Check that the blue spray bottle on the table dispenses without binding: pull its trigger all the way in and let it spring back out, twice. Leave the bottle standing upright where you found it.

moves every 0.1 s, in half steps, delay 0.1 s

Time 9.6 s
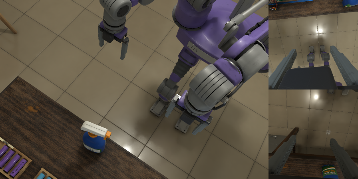C564 R501716390500600500584500446080e579621450 L553691316500600500416500554080e632630384

hold
R503500490494506499500
R505502476483518498500
R508504461471530495500
R511504449463540491500
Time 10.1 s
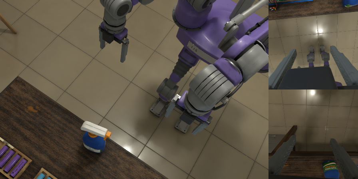C564 R502716387501600492579494439080e580621451 L553691316500600500416500554080e632630384

R514504439455548487500
R513504432449554483500
R512504433446558479500
R508502436446558476500
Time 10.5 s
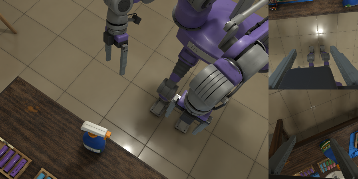C564 R505717373502591458550463422080e582621452 L553691316500600500416500554080e632630384

R507500437447556470500
R507500440446554466500
R503500445446552463500
R504498449448548459500
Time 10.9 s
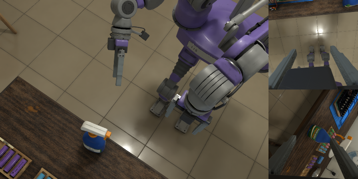C564 R507718360496568426504426432080e581621452 L553691316500600500416500554080e632630384

R503498452449544453500
R500498454449542451500
R498498458451538447500
R498500461452534444500
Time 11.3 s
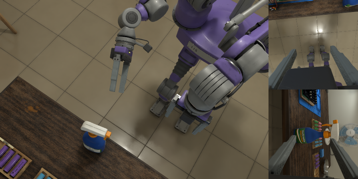C564 R507717349487539409458415470080e573623446 L553691316500600500416500554080e632630384

R496500465452532441500
R496500468454530437500
R495502471456526436500
R493502475457522434500
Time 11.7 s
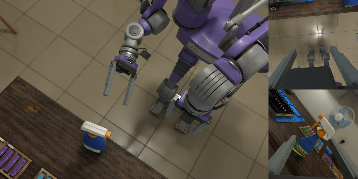C564 R506717342477514404420441511080e560629434 L553691316500600500416500554080e632630384

R491502479463520438500
R492504483469516443500
R495504486476512455500
R496502491483508468500
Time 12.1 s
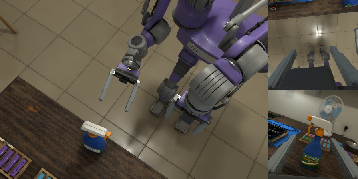C564 R505718338467502406406487533080e554635424 L553691316500600500416500554080e632630384

R496502495490506480500
hold
hold
R498500497
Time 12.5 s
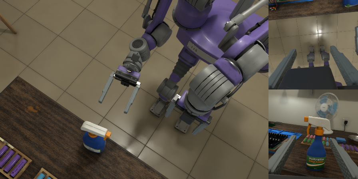C564 R504718337463500407407500537080e553637422 L553691316500600500416500554080e632630384

R487508480
R474516459
R465516441500502500500
R463510432
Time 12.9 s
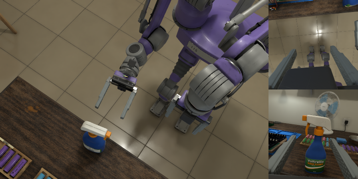C564 R500720331463500407407500537080e552639420 L553691316500600500416500554080e632630384

R468506432
R473502435
R479500446
R484500459
